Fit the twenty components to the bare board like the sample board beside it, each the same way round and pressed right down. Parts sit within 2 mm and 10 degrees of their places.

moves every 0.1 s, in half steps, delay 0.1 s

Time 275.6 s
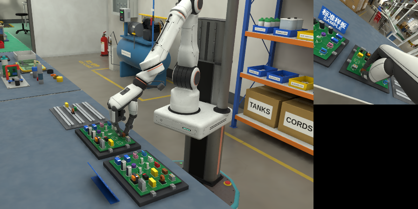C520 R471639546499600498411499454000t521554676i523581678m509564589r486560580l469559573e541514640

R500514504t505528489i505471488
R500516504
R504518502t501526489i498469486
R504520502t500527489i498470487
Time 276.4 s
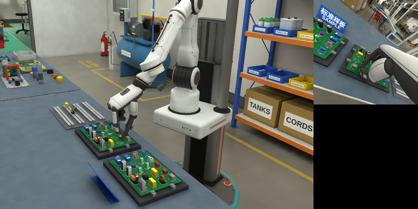C520 R471640547499600498411498455000t525555676i536580679m509564589r485561580l469559573e540514639

R504516500t500521493i492474489
R503508498t500507498i494493498
R502500496t501500500i499501500
R500498500t503499500i505501500
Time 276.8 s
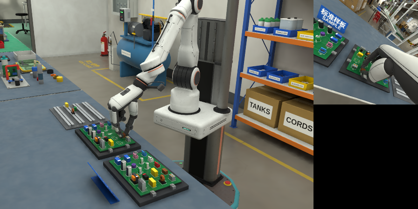C520 R472639546499600498411499455000t522554676i531581679m509564589r485561580l469559573e540514639

R500496500t503498500
R499490498i501501499
R496484498t499498500i496501500m500499505r500499502l501498503
R497488499i493502500m500498507l501497503
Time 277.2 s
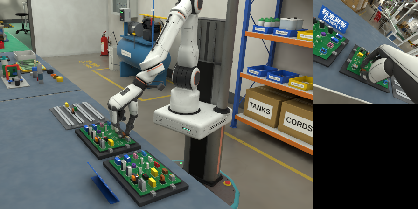C520 R471638546500600499411499454001t525551676i536583679m509564589r485561580l469559573e541514640

Ri495501500r500499502l501498503
Rt498499500i496501500m500499507r500499502l501498504
Rt498499500i496501500m500500507r500498509l501497504
Rt498502500i493497499m500500509r500498511l501499508
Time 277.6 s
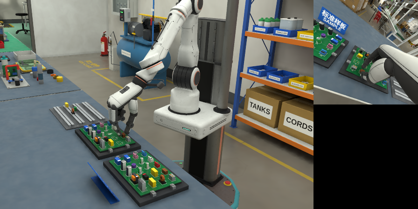C520 R471637546500600499411499454002t523550676i529584679m509562598r486559584l469556577e541514640

Rt499504500i495494499
Rr500500504
Rt499504500i499496500
Rt500501499i500499499
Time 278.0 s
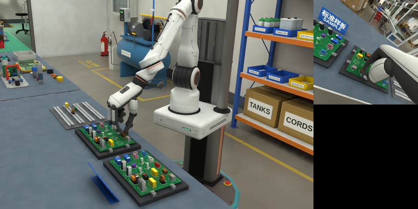C520 R471637546500600499411499454000t522553676i523580678m509562605r486557594l470555584e541514640

Rt500505498i500495498m500500497r500500498l500500499
Ri501495498m500499495r500500496l500501497
Ri501495499r500500496l501501496
Rm500500495r500500496l501501496
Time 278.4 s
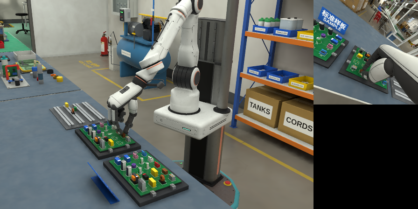C520 R471637546500600499411499454000t521554676i523578677m509561601r486557591l469556581e541514640

Rr500501496
Rm500501497
R501504502r500501498l500500499
R499508503
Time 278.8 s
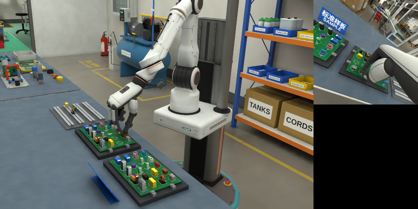C520 R471637546500600499411499454000t521555675i523578678m509562598r486558587l470557579e541514640

R499512503m500500499
R500516504
R501520506
R501522506
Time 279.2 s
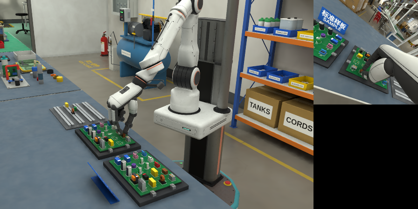C520 R471638546499600498411499454000t521555675i523578678m509563597r486558587l469557578e541514640

hold
hold
hold
R501506502i500497499
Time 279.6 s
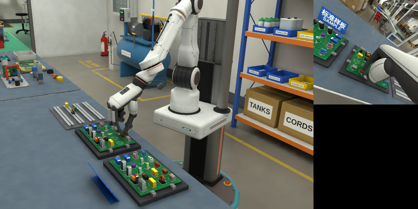C520 R471638546499600498411499454000t521554675i523578678m509563597r486558587l469557578e541514640

R502498499t500501500i500499500
R502496499t500499500i500501500
R500496500t500498500i500501500
R498494501t500497500i500502500
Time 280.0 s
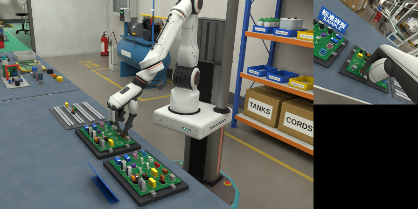C520 R471638546500600499411499454000t521554675i523579678m509562597r486558587l469557578e541514640

R498488504t500497500i500503500
R490474510t500493500i499508500m500500502r500500502l500500502
R481464523t500488501i498513500m500500503r500500503
R464468539t500483501i498517500l500500502
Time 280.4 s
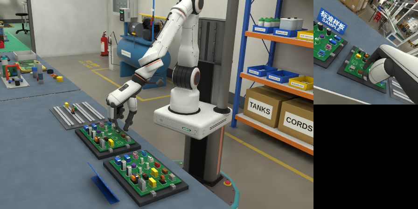C520 R469633548500600499411499454007t521546676i523586678m509563599r486558588l469557580e543514643

R449482556t501488501m500500503r500500503l501500502
R436492569m499500503r500500503l501500502
R431496576m499500503r500500503l500500502
R428498580t500499500m500500503r500499502l500500502
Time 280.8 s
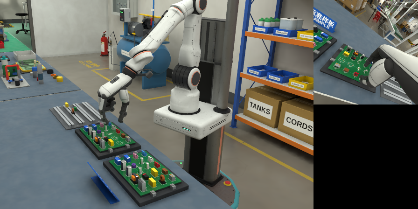C520 R456630562501600498411500454025t521534677i521599678m509562602r486558592l469557582e547514646

R428500580503498501500r500499502
R428500580m500500502l501499501
R428500580l501499501
R426498581
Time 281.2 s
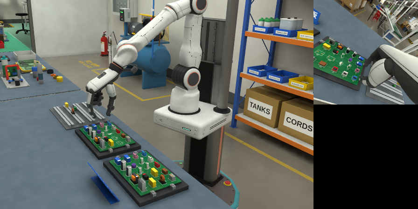C520 R441630578501600498412500453025t521534677i521599678m509562605r486557594l470556584e545514642

R428500580m500500501
R428500580
R428502580503500501500
R428500580
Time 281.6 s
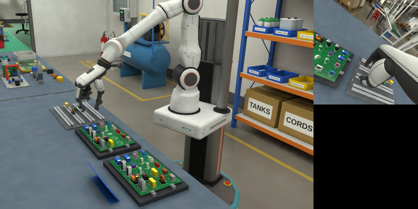C520 R425630595502600498412501453025t521534677i521599678m509562605r486557594l470555584e537514639

R430500579
R430500579
R431500576503498501500
R429500577
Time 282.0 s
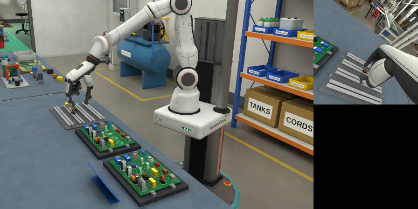C520 R409631612502600499412501452025t521534677i521599678m509562605r486557594l470555584e525516639

R431500576
R435502572
R441506566
R452512553
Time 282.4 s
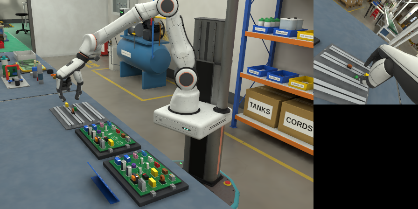C520 R394631628502600499412502452025t521534677i521599678m509562605r486557594l470555584e511519642

R470514536
R483512519
R496508505
R500504500
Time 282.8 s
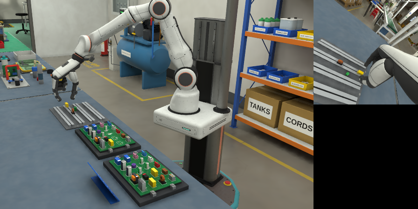C520 R389634633502600499412502452025t521534677i521599678m509562605r486557594l470555584e506521644

R502502499
hold
hold
hold
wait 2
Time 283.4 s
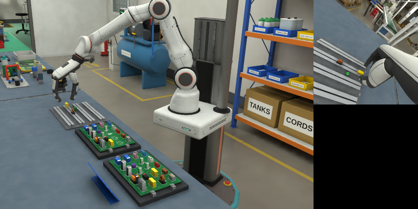C520 R389635633502600499412501452025t521534677i521599678m509562605r486557594l470555584e506521644

hold
hold
R504498500
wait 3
R502512499t500505500i500496500
R502524499
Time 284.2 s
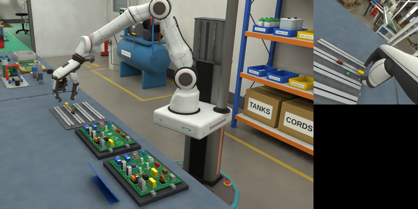C520 R390635633502600499412501452025t521534677i521599678m509562605r486557594l470555584e506521644

R502528499502498499500
R502522499t500504500i500496500
R502512499500500500500i500496500
Rt500504500
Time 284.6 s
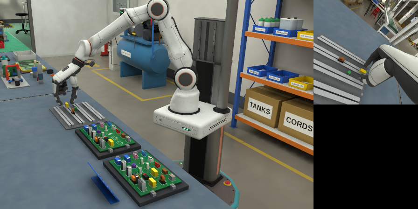C520 R390641633502600500413502452017t522540677i522595678m509562605r486557594l470555584e503522644

Rt500504500i500496500
Rt500504500i500496500
Rt500504500i500496500
Rt500504500i500496500
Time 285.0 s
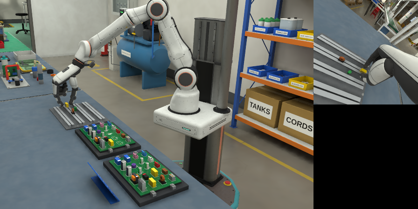C520 R390641633502600500412502452010t522545677i522590678m509562605r486557594l470555584e503522644

Rt499504500i500496500
Rt499504500i500496500
Rt499504500i500495500
Rt500504500i500495500
